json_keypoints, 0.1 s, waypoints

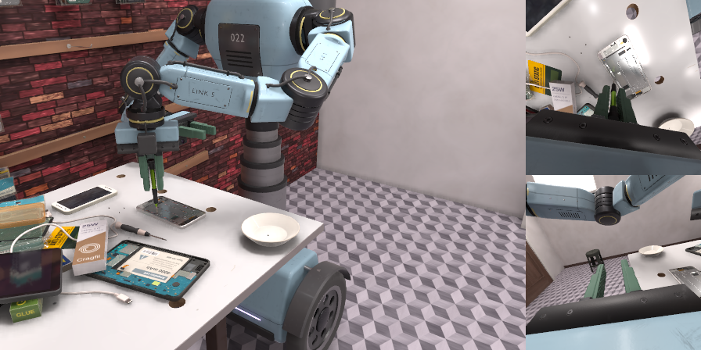R 325 69 119, -5 100 0, 100 5 -1, 28. L 541 126 79, 0 -1 -100, -71 70 -1, 14. Camera 1041 752 427, -75 -54 -39, -58 81 0
{"right": {"points": [331.2, -50.4, 118.6, 300.8, 68.1, 119.3, 348.8, 70.7, 118.7]}, "left": {"points": [540.9, 127.1, 199.5, 528.6, 138.0, 79.4, 553.0, 114.0, 79.6]}}

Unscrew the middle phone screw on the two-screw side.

{"right": {"points": [331.1, -50.6, 119.0, 300.5, 67.9, 119.8, 348.9, 70.5, 119.2]}, "left": {"points": [541.1, 127.5, 199.8, 539.6, 136.9, 79.7, 541.3, 117.0, 79.8]}}
